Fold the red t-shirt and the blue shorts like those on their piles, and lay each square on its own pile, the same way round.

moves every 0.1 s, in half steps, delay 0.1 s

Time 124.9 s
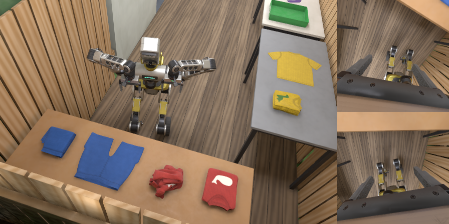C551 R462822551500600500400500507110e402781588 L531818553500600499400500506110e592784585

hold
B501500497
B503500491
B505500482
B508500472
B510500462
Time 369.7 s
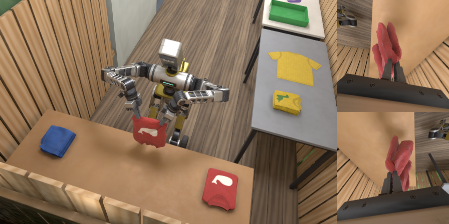C551 R482801481529590467534522591004e429785551 L514801472459590487482478404008e601769507

hold
hold
hold
hold
hold
hold
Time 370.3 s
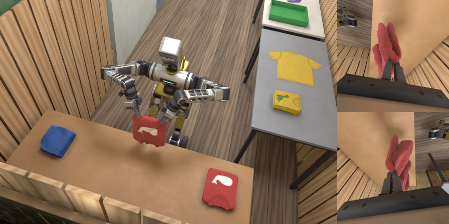C551 R482800481529590467534522591004e428784551 L515800472459590487482478404008e601768507

B501500504
L500498500 B501500512
B501500520
R503500501 B501500528
R503500501 L502500499 B501500536
R502500499 L502500499500498500500 B502500543
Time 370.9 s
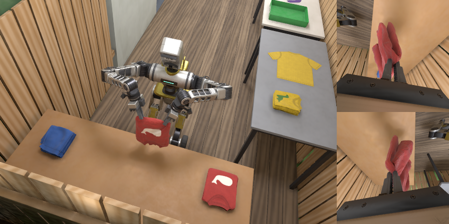C551 R490800477531590469528522593004e432784542 L523800470460590484489478403008e608768513

B502500549
B502500555
L503500501 B502500561
B503500567
R502500499 B503500572
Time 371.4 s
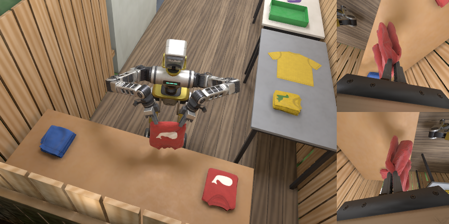C551 R515800470537590476509522597004e446784520 L548800470464590476509478403008e624768529

B503500575
B503501578
B503501581
B503500583
B503500584
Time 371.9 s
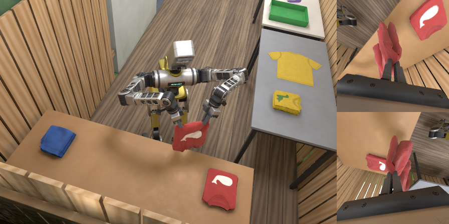C551 R552800468542590488480522595004e472784496 L584800477473590467537478410008e639768557

B504500584
B504500583
B503500581
B503500579
B503500577
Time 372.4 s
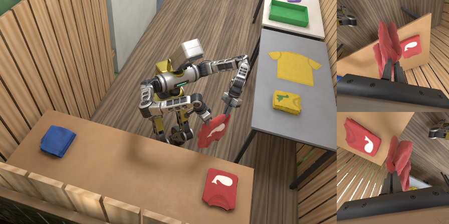C551 R589800477544590501452522585004e504784479 L617800497484590460563478426008e645768589

B503501574
B503501569
B502500564
B502500559
B502500553
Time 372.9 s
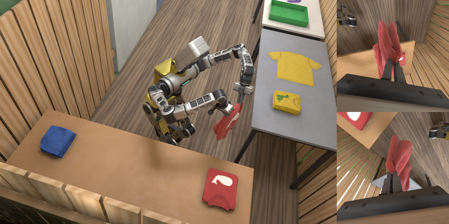C551 R616800493542590511433522571004e529784475 L638800518494590457579478443008e643768611

B502500546
B502500539
L499498498 B501500531
R497500499 L499500498 B501500524
L499500498 B501500516
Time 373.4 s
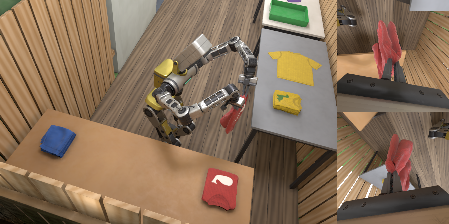C551 R632800508540590519422522558004e550784475 L649800536502590457588478457008e638768629

R498500497 L499500498 B500500508
B502500499
B506500488
B513500477
L501502497500500500500 B520499466
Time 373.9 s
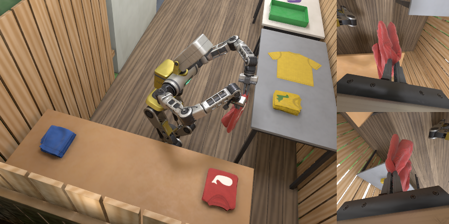C551 R633800508540590519421523558004e551784474 L650800536502590457588478458007e639768629

R499500498 L501500497 B526499455
L500500496 B531499445
B535498438
B539497432
B541497426
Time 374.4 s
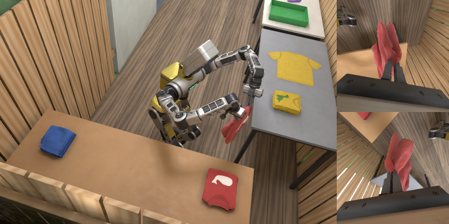C551 R628800483542590512433523571004e542784464 L651800508494590457579478443008e656768601

R499500498 B543497422
B544497421
R499500498500502500500 L499500498 B545497422
L499500498500502500500 B543497424
B541497427
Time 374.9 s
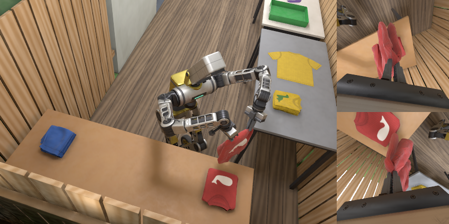C551 R610800442544590498459522588004e520784451 L639800459481590461558478421008e674768540

B538497432
B534498439
L501500502 B529499448
B524499457
L502498503 B518499468
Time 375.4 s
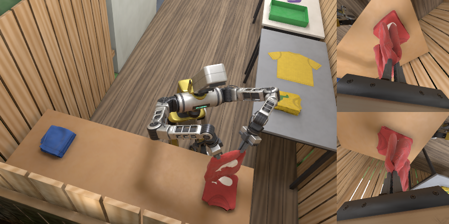C551 R589800417542590488480522595004e505784446 L621800427473590467537478410007e674768501

R501500502 B512500479
L502498503 B505500490
R504498502 L504498502
hold
hold
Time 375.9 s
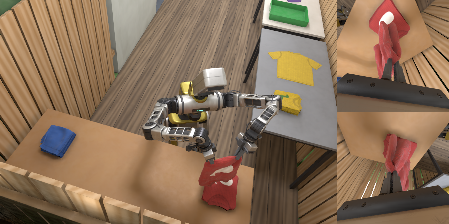C551 R583800412541590485485522596004e502784446 L616800420471590468532478408007e673768494

hold
R500500500
hold
hold
hold
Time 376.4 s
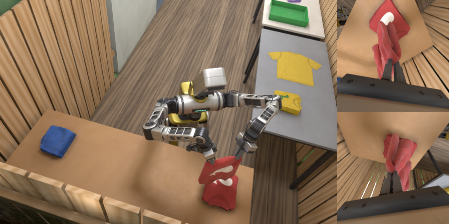C551 R584800412541590485485522596004e502784446 L616800420471590468532478408007e673768494

hold
hold
hold
hold
hold
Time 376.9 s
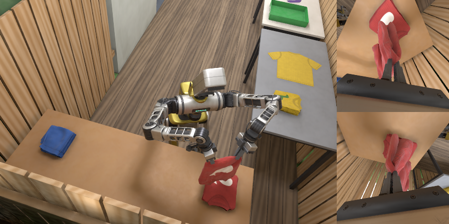C551 R584800412541590485485522596004e502784446 L616800420471590468532478408007e673768494

hold
hold
hold
hold
R501500497 L501500497
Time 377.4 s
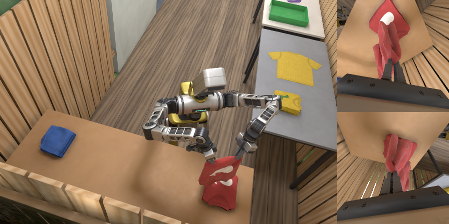C551 R584800412541590485485522596004e502784446 L616800420471590468532478408007e673768494

R500500488496508500500 L503500482496504500500
R503500477493514500500 L505500465492508498500
R503500473490516499500 L506502458490508499500
R502500471489518497500 L504502459488508500500
R502500471487518498500 L506502458488508500500
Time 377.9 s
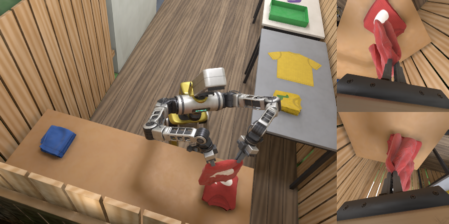C551 R584800408540589478493527596003e502783446 L617800414470589465528474408007e672770491

R502502471488516500500 L506500458490508499500
R502502471490516499500 L504502459490508499500
R502500471490518499500 L504502459488510500500
R503502473490518499500 L506502458488510500500
R505502472490516499500 L504502459490508499500
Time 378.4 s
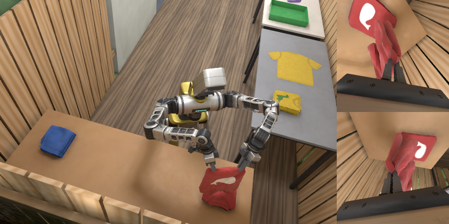C551 R584801401536586464508536593003e503782446 L618801403468585459521464409007e669773486

R503502473490516499500 L501502458490508499500
R501502474488518500500 L501504458490508499500
R502504471488516500500 L504504459488508500500
R504504470488516500500 L503504457488506500500
R503506468489516502500 L502504455489506502500
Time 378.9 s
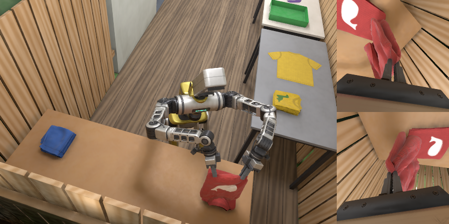C551 R585801393530581450522545587003e506781446 L619802391465582454514456411007e665777480

R503506468489516502500 L501508453489508502500
R503508468489516502500 L501508453489508502500
R504510470489516502500 L502508455489506502500
R502510471489516502500 L501510458489506502500
R503510473489516502500 L500510461489506502500
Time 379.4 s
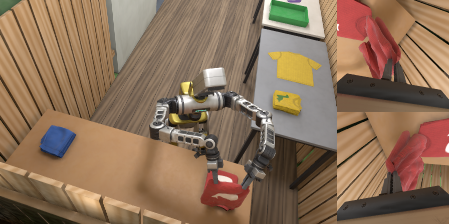C551 R586803385521576439533553578003e511781445 L619804379461576449509448415007e659782474

R501512478489516502500 L499512466488506503500
R501514481489514502500 L497514471489506502500
R500518484491510501500 L499518478491506501500
R499522487496508500500 L496522481
R498528489498506501500 L497528483496502500500
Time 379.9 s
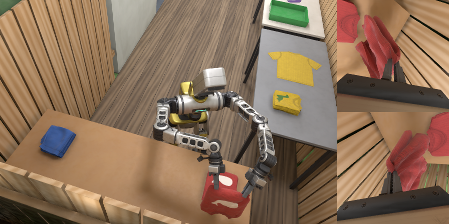C551 R587808378511570430543560567003e515783444 L619808370456571445504440420007e654789469

R498534489498504501500 L498534485
R498540492496504500500 L500538488498502501500
R499538494496506500500 L499538491498504501500
R499526498 L499524494
L499508498498500501500
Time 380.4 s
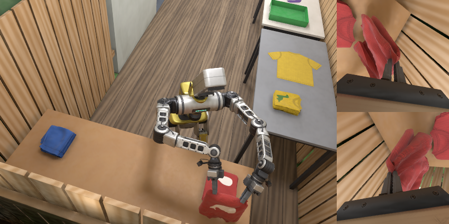C551 R586817376508569428545562564003e515786443 L619817367455569444503438421007e653793467

L498498501
hold
hold
hold
L501498502
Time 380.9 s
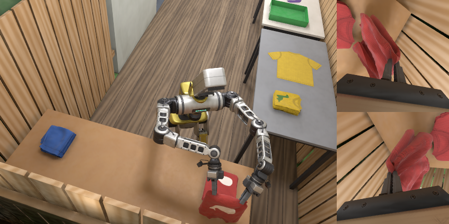C551 R586818376508569428545562564003e515786443 L619818367454569444503438422007e654794468

R501498502
hold
hold
hold
hold
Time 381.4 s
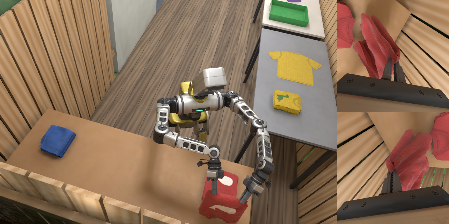C551 R586818376508569428545562564003e515786443 L619818367454569444503438422007e654794468

hold
hold
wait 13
R498512501 L498512501
R497526502 L498526504
R497530502 L498532504
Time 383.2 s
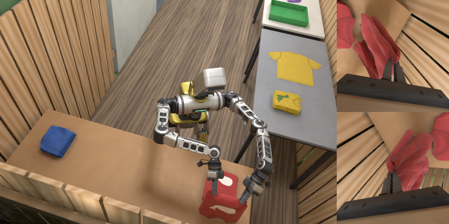C551 R586818377508569428545562564003e515787443 L618818367454569444503438422007e655794468

R499528503 L500528504
R501526506 L501524506e515502505
R502522508e498498501 L502522508
R503520512e498498501 L504520511
R505518516 L505520516
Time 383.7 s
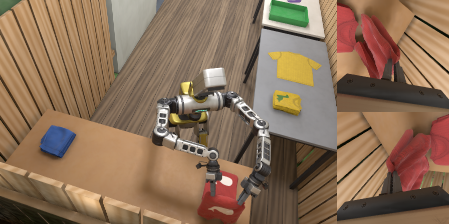C551 R586826378508569428545562564003e514789442 L618826368454569444503438422007e659796469

R503518517 L506518515
R504516519 L506516518
R505516520 L505514520
R506514519 L506512522
R506512522 L506512522
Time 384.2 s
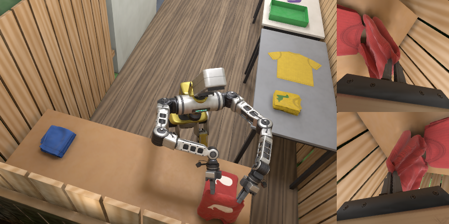C551 R587831383508569428545562564003e514790442 L620831373454569444503438422007e668797473

R507512524503500501500 L507512524
R506512527 L508510526
R509510527500500500500 L507510528
R509510527 L507510528
R506510527 L509510527
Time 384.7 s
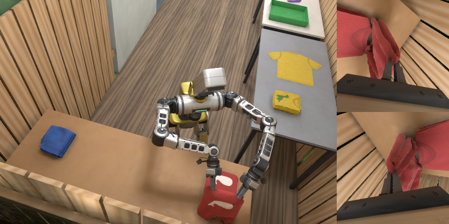C551 R589834389508569428545562565003e514790442 L621834380454569444503438422007e673797478

R506512527 L508510526
R507512528 L506510527
R507510528 L506510527
R506508527 L509510527502500499500
R508510526 L509510527
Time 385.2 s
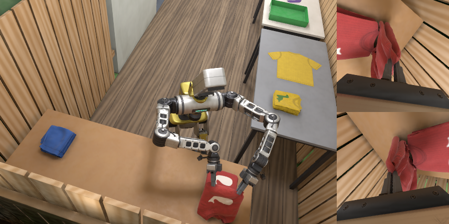C551 R591837396508569428545562564003e515790441 L623836387454569444503438422007e679797483

R508510526 L508510526
R507510528 L508512526
R507510528 L506512527
R508510526 L509510527
R507512524 L508510526
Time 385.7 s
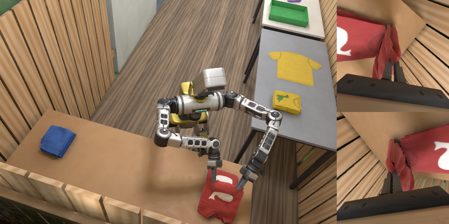C551 R593840404508569428545562564003e518791441 L625840395454569444503438421007e685797489

R506512527 L508512526
R506512527 L508512526
R508512526 L505512525e515496522
R507514524 L505512525e513496518
R505514525 L505514525e514500520
